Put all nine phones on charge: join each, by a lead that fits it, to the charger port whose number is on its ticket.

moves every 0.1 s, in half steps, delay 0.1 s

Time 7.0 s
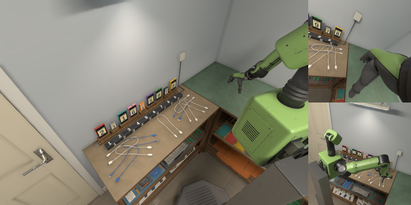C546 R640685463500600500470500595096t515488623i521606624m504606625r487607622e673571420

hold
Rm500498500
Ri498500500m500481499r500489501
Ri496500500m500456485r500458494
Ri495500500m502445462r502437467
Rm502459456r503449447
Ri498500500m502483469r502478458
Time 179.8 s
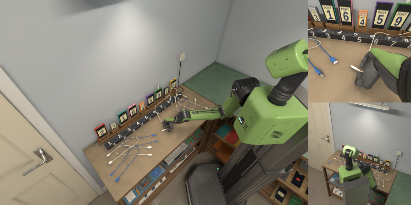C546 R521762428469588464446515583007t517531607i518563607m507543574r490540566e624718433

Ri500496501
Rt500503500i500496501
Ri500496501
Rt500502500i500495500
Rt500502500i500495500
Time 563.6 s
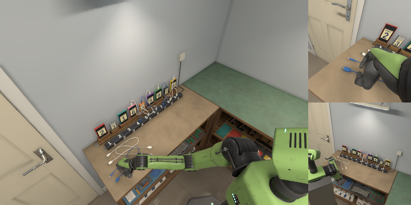C546 R448754344478595477423497563006t518532606i518562608m506543574r490540566e550726347

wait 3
R501500502
hold
R501500502
hold
hold
R484512494502494496500
R471526488505488492500
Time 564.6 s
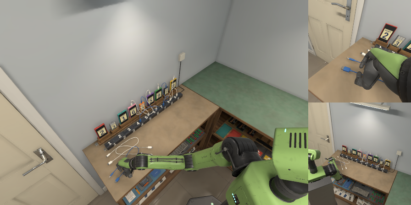C546 R448754345478595478423497563006t518532606i518562608m506543574r490540566e551726348

R470530483503490493500
R483528485499494498500
R495520492
R500516496
R499512498498500501500
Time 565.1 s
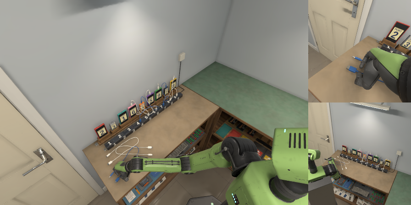C546 R443760342483596478419499558006t518532606i518562608m506543574r490540566e546725344

R499510498
R500504500
hold
Rt500504500i500496500
Rt500505500i500495500
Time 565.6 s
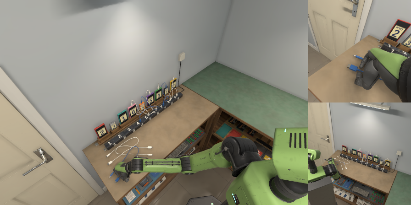C546 R443762341482596477419499558005t518533606i518561608m506543574r490540566e546725343

Ri500495500
Ri501495500
Ri501495500
Rt500501500i501495500
Rt500502500
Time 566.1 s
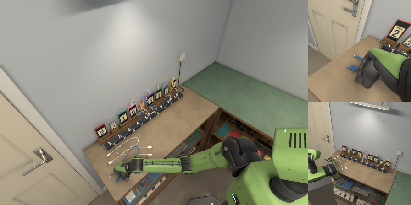C546 R443762341482596477419499558000t518537606i519554608m507543574r490540566e546725343

Rt500499500i500499499
Rt501503498i501495497m500500499r500500499
Rm500500498r500500498
Rt500504498m500500497r500500497
R500494500i500495497
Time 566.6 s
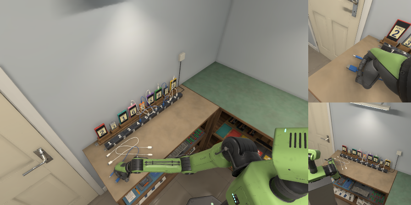C546 R443762342482596477419499558000t518537606i520552608m507543573r490540565e546725343

R500486500t500505497m500500498r500501498
R500474500t501506497i501494497
R500466500502500499500t501507496i501493496m500500498r500501498
R500462500m500500498r500500498
R499466498t501508496i502492495m500500497r500500497
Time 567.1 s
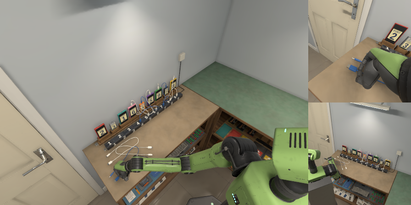C546 R443757342482596478419499558000t517537606i519551608m507543570r490541562e545725344

R501478497t501509496m500500497
Rt501510495i502491494m500500497r500501497
R500498500500500500500i502490494m500500497
hold
Rt501511494i502490493m500501498r500501498
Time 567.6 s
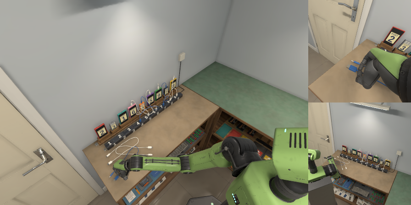C546 R443753341483596478419498559000t517537607i519551608m507543565r490542558e544724344

hold
hold
R504496491508488505500
R508492479515474509500
R516488466524460515500m500501499
R522482460530454521500
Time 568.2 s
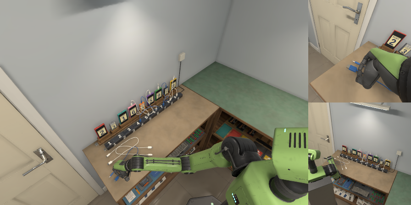C546 R444752340481597482414493551000t517537607i519551608m507544564r490543556e546725343

R528482458537450524500t501512493i502489492
R531482459541450526500
R534482464542454525500t502514492i503487491
R539482468543458527500t502516490i503485489
R546488475546460528500t503518488i504483487
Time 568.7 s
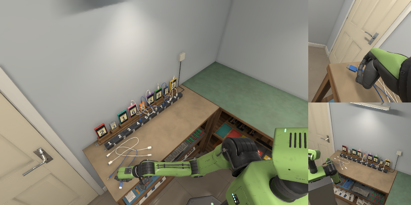C546 R451747331463593505407463501000t517537607i519551608m507545563r490543556e563732341

R552494481549462528500t502516490i503485489r500500499
R555494489552466529500t503518488i504483487
R557492497553470530500t503520487i504482485
R562490503552472533500t503521486i504481485
R565488509550474534500t503520487i504482485
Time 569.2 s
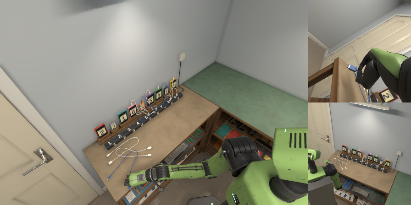C546 R464743329436572527426451454000t517537607i519551609m507545563r490543555e585735343

R569482511548476538500t503518488i504483487
R569478515545476540500t503520487i504481485
R568476518539474542500t504522485i505480483
R566474517533472541500
R565470516527466539500
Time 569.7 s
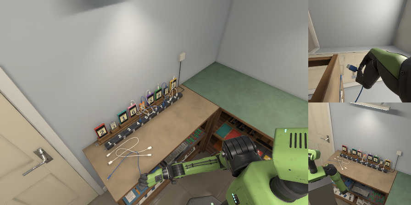C546 R480737332411532531457455422000t517537607i519551609m507545563r490543555e606728358

R560468516525462539500
R554472518523458535500
R552476522519456533500
R549478525517454530500
R549480533514454526500
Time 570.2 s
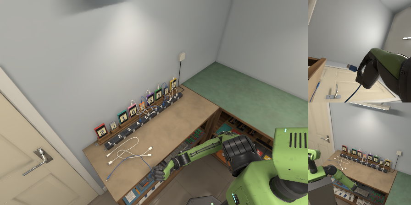C546 R494729335400501504496464407000t517537607i519551609m507545563r490543555e609714379

R550480542512452523500
R553480549512450519500
R553480561513450513500
R552480571515450512500
R554478584515452509500
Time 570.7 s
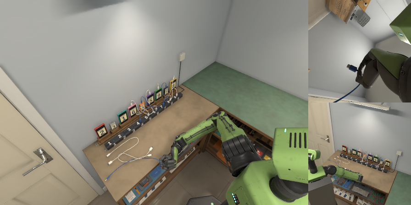C546 R509723347411485456546480414000t517537607i519551609m507545563r490543555e596688402

R556476595515454509500
R554478608516462511500
R552480619518472513500
R546486625520484516500
R543492627522494517500
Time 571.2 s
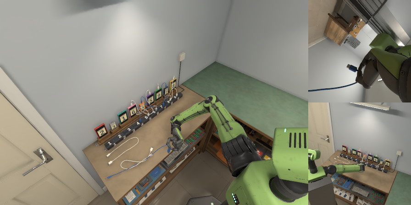C546 R523719369431487429572496431000t517537607i519551609m507545563r490543555e585671409

R540504629528504518500
R537510628534512516500
R534512628538518511500
R534508628542520506500
R540502629542522499500
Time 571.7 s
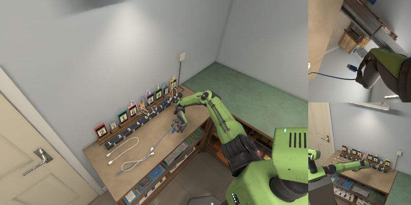C546 R532720402430498429569523431000t517537607i519551609m507545563r490543555e580664411

R543496620541522493500
R538494597532520491500
R529494567523516492500
R516498537511510495500
R507500515503506498500t503521486i504481484
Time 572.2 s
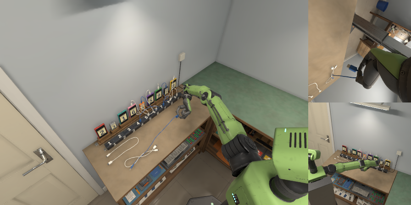C546 R541719429420521443560541431000t517537607i519551609m507545563r490543555e581663411

Rt503517489i504485488m500500499r500501500
Rt502512493i503488492m500500498r500501499
R501500497i502489492m500500499
Rr499500500
Rm500500501r500500501
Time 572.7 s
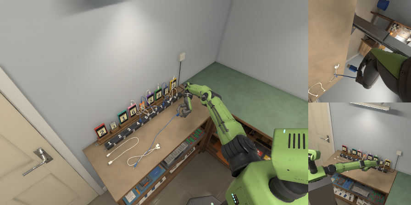C546 R542720431419522445559542430000t517537607i519551609m507545561r490544555e581664411

hold
hold
hold
hold
hold
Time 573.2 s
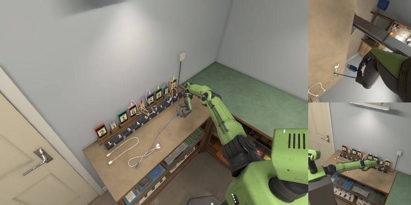C546 R542720431419522446558542430000t517537607i520551609m507545562r490544556e581664411

hold
hold
hold
hold
hold
